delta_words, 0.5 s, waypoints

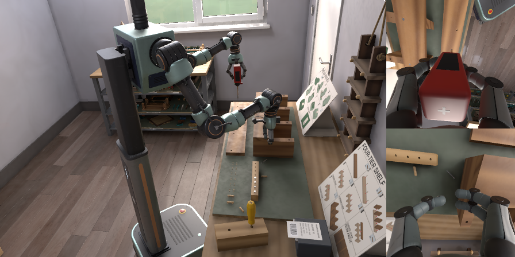R 287 835 1240, -2 100 4, 4 -4 100, 16, tips 0 -17 130, 12 16 131, -12 16 131. L 202 694 1757, 5 100 -2, -99 5 10, 35, tips 0 25 144, 12 -28 146, -12 -28 147. Base. Camera 1784, -5 51 86, 100 10 0

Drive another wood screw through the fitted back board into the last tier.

R left 13 down 18 near 10 ccw 37 tipright 1 open 1t500500500i500500500m500500500 L up 1 tipaway 0 close 15t500467484i500529490m500529489 B500500500
